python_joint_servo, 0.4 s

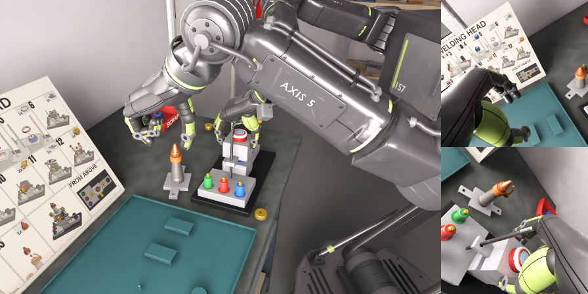R joints 108 6 -111 93 -102 96 -70, 486 -39 110, -12 -19 -97, 86 -51 -1, 53, tips 15 13 125, 25 81 126, 7 82 126, -10 43 56, -22 42 51. L joints 87 26 -52 59 77 -82 1, 644 153 244, -9 -16 -98, -87 50 0, 44, tips 15 -17 124, 24 -76 125, 6 -76 126, -10 -41 66, -21 -39 59. Torso joints 324. Base. Camera 632 605 507, -13 -84 -53, -99 15 1
right.servo_j([1.885, 0.113, -1.930, 1.627, -1.781, 1.679, -1.223])
right.gripper.move(0.053)
right.move_thumb(0.015, 0.013, 0.125)
right.move_index(0.025, 0.081, 0.126)
right.move_middle(0.007, 0.082, 0.126)
right.move_ring(-0.010, 0.043, 0.056)
right.move_little(-0.022, 0.042, 0.051)
left.servo_j([1.523, 0.455, -0.913, 1.027, 1.352, -1.431, 0.025])
left.gripper.move(0.044)
left.move_thumb(0.015, -0.017, 0.124)
left.move_index(0.024, -0.076, 0.125)
left.move_middle(0.006, -0.076, 0.126)
left.move_ring(-0.010, -0.041, 0.066)
left.move_little(-0.021, -0.039, 0.059)
torso.move(0.324)
base.move(0.000, 0.000, 0.000)

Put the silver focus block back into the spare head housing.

right.servo_j([1.879, 0.115, -1.933, 1.631, -1.786, 1.675, -1.218])
right.gripper.move(0.039)
right.move_thumb(0.017, 0.057, 0.111)
right.move_index(0.022, 0.059, 0.121)
right.move_middle(0.005, 0.057, 0.119)
left.servo_j([1.522, 0.456, -0.913, 1.028, 1.352, -1.431, 0.025])
left.move_thumb(0.015, -0.016, 0.125)
